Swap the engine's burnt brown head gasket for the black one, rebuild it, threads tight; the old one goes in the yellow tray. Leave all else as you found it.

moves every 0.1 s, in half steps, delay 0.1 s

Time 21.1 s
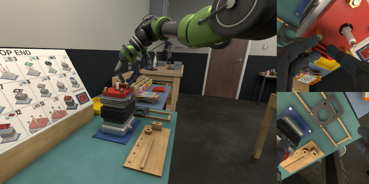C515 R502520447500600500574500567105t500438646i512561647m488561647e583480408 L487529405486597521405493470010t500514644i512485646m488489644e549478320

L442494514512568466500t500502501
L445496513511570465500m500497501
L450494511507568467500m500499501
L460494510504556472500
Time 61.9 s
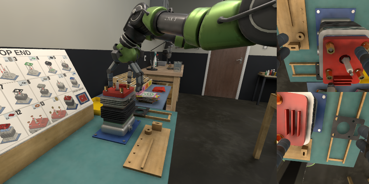C515 R492529424490599503507497600105t500438646i512561647m488561647e577479405 L488530384500600500408500540103t500560646i512440647m488440647e552482306

hold
hold
L504498497
L504498497
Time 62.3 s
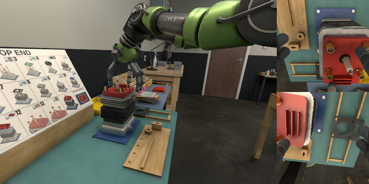C515 R491529424490599503507497600105t500438646i512561647m488561647e577479405 L487530384500600500408500540104t500561646i512440647m488440647e552482306

L504498497
hold
hold
R501498498500504500500t500503500i500496500m500496500 L502492497500498500500t500496500i500504500m500504500
R503496499501508498500t500511500i500488500m500488500 L501486498498496499500t500489500i500511500m500512500
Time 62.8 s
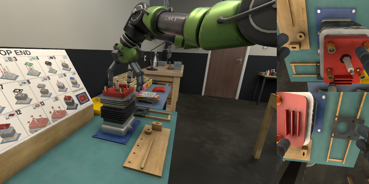C515 R491529424490599503507497600105t500438646i512561647m488561647e577479405 L488529384500600500408500540104t500561646i512440647m488440647e553482305

R503496502499510497500t500511500 L501480498498494499500t500489500i500512500m500512500
R505496503499512497500t500511500i500489500m500489500 L500478500497494498500t500489500i500511500m500512500
R505496503499512497500t500511500i500488500m500488500 L497476501497494496500t500489500i500512500m500512500
R503494502499512497500t500511500i500488500m500488500 L494476503497494496500t500489500i500512500m500512500
